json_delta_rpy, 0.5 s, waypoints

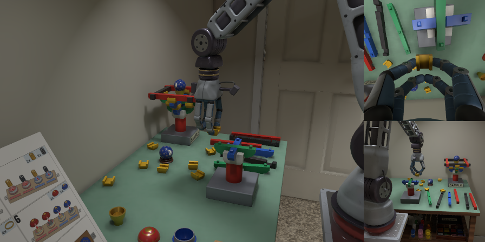R 729 -142 958, 0 -1 -100, 7 100 -1, 26, tips 18 -21 147, 18 21 147, -18 5 142, -18 -6 141. Base. Camera 494 672 1263, 35 -88 -32, -93 -36 -2

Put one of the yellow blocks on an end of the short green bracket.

{"arm": {"position": {"x": -27.8, "y": 42.3, "z": 6.8}, "rotation": {"roll": 0.3, "pitch": 0.5, "yaw": 4.3}, "grip": 0.09, "thumb": {"thumb_x": 0.0, "thumb_y": 17.6, "thumb_z": -6.8}, "index": {"index_x": 0.0, "index_y": -25.1, "index_z": -9.5}, "middle": {"middle_x": 0.0, "middle_y": -7.2, "middle_z": -3.3}, "ring": {"ring_x": 0.0, "ring_y": 7.4, "ring_z": -3.2}}, "base": {"forward": 0.1, "left": 0.0, "turn_left": 0.0}}
